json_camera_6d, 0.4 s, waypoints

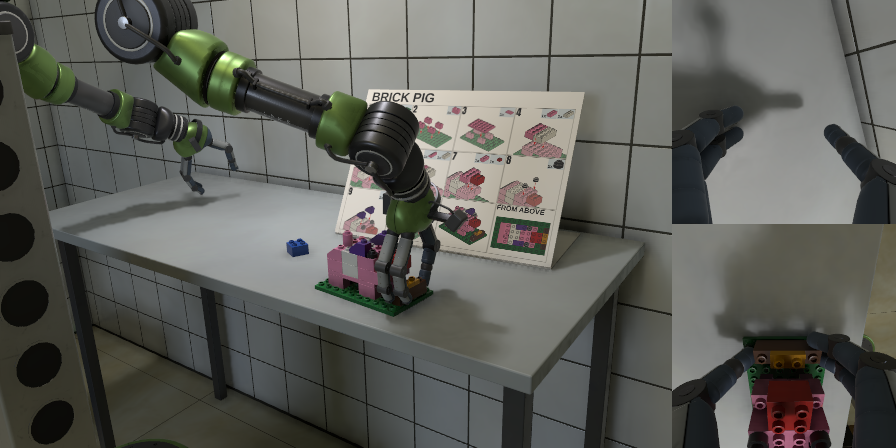R 110 88 898, 2 95 31, -62 26 -74, 54, tips 0 -36 145, 12 30 146, -12 40 147. L -291 -116 1493, 35 69 64, 83 -54 12, 80, tips 0 49 145, 12 -47 146, -12 -48 147. Base. Camera 1138, -6 -95 -31
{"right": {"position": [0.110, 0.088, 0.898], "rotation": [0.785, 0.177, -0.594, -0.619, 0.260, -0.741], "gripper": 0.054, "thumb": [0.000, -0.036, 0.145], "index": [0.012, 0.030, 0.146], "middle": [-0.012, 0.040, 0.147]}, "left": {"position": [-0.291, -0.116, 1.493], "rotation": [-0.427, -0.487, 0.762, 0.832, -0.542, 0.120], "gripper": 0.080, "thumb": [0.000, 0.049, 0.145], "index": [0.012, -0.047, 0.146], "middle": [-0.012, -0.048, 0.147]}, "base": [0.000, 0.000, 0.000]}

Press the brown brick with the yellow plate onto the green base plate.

{"right": {"position": [0.110, 0.092, 0.899], "rotation": [0.784, 0.176, -0.595, -0.620, 0.259, -0.741], "gripper": 0.038, "thumb": [0.000, -0.030, 0.145], "index": [0.012, 0.031, 0.146], "middle": [-0.012, 0.030, 0.145]}, "left": {"position": [-0.291, -0.116, 1.493], "rotation": [-0.426, -0.486, 0.763, 0.832, -0.541, 0.120], "gripper": 0.081, "thumb": [0.000, 0.050, 0.145], "index": [0.012, -0.048, 0.146], "middle": [-0.012, -0.048, 0.147]}, "base": [0.000, 0.000, 0.000]}
